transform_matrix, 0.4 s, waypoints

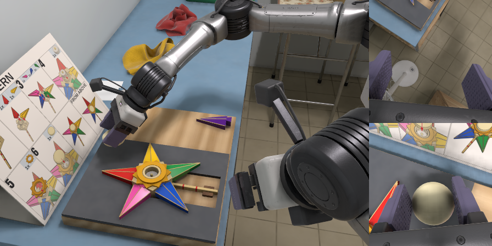R 706 -86 109, 63 20 -75, 31 -95 0, 54. L 391 290 349, 14 -56 -82, -97 -25 0, 94. Base. Camera 500 608 713, 2 -77 -63, -100 -3 0
right matrix: 0.716 0.306 0.628 0.706 0.231 -0.952 0.200 -0.086 0.659 0.002 -0.752 0.109; gripper: 0.054
left matrix: 0.201 -0.970 0.140 0.391 -0.795 -0.245 -0.556 0.290 0.573 0.001 -0.820 0.349; gripper: 0.094
base: 0.000 0.000 0.000

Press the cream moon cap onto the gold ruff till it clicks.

right matrix: 0.717 0.305 0.627 0.646 0.231 -0.952 0.199 -0.030 0.658 0.002 -0.753 0.115; gripper: 0.044
left matrix: 0.202 -0.969 0.139 0.391 -0.795 -0.245 -0.555 0.290 0.572 0.001 -0.820 0.349
